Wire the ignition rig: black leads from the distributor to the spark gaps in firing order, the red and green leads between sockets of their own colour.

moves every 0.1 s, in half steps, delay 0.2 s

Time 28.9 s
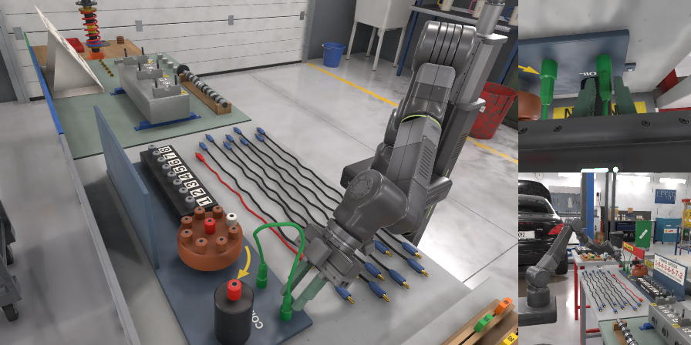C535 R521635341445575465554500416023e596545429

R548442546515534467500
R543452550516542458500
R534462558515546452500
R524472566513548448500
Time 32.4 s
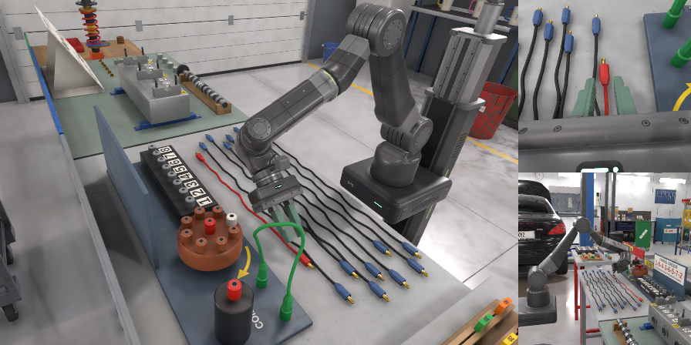C535 R529640381545564438419500442023e568544453

R510514488
hold
R504500501
R502498501500500500496
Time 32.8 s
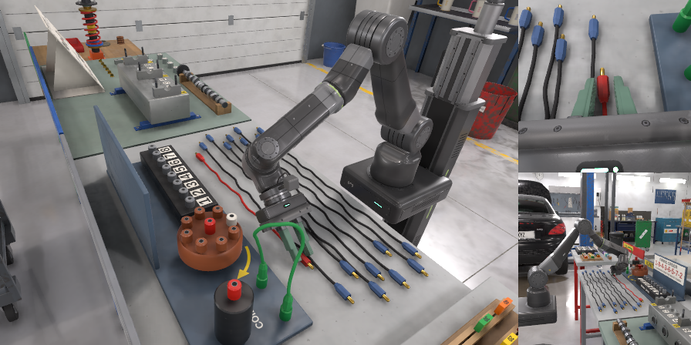C535 R533646375545564438419500442023e568546449

hold
hold
R500498500
R498498499
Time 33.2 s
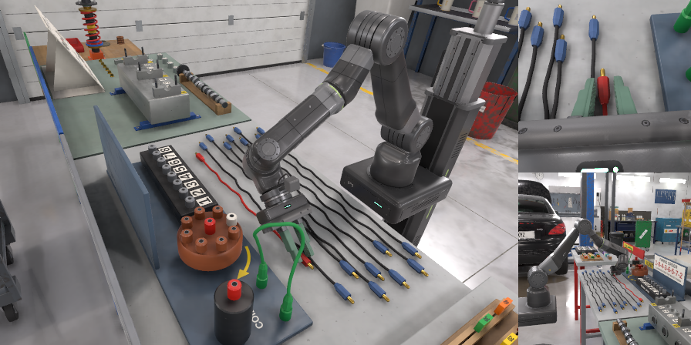C535 R533646375545564438419500442023e568546449

R497498498
R497500498
R498504499
R500506500
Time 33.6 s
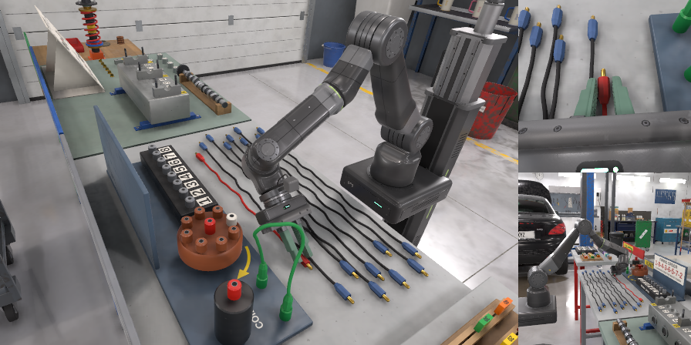C535 R533646374545564438419500442019e568546449

R499504502
hold
hold
R502498501500500500481
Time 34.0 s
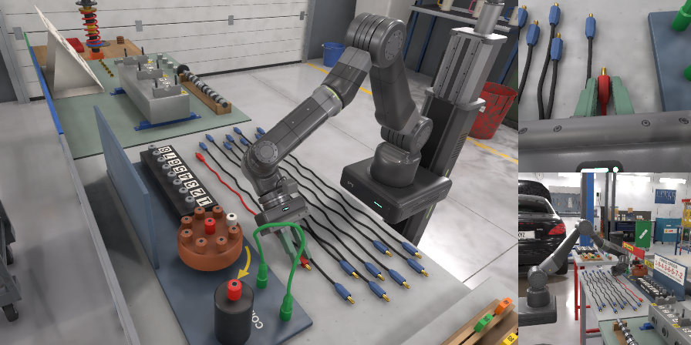C535 R532647374545564438419500442019e567547448

hold
hold
hold
hold
hold
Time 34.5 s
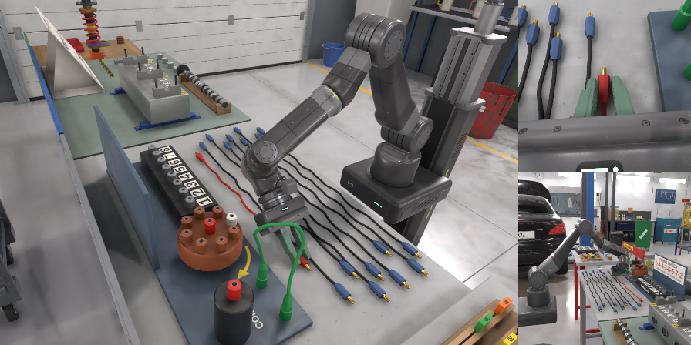C535 R532647374545564438419500442015e567547448

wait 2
R503486502502496504500
R504470505509492508500
R506452509519482518500
R510440514528474523500
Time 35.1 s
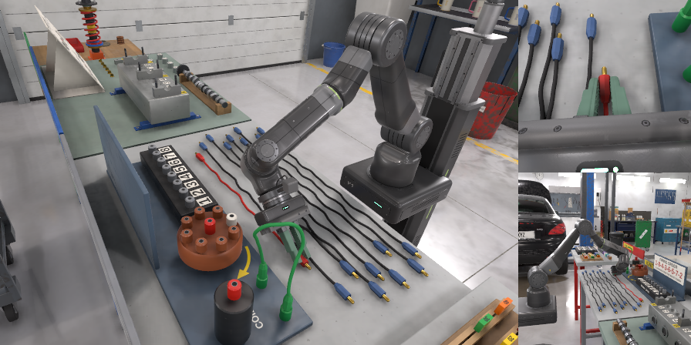C535 R532645374545566440420500440014e567547448

R518434517532468531500
R522434522533464536500
R523434523533462541500
R520434520532462543500
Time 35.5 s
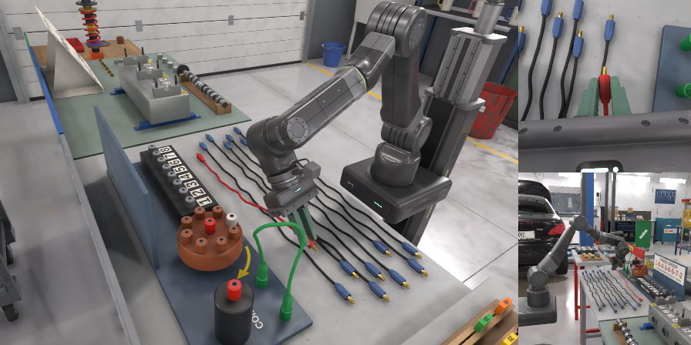C535 R535633377540584463433499425014e577541448

R510434518528462545500
R493436517525462545500
R468442512521462548500
R446450505517462550500
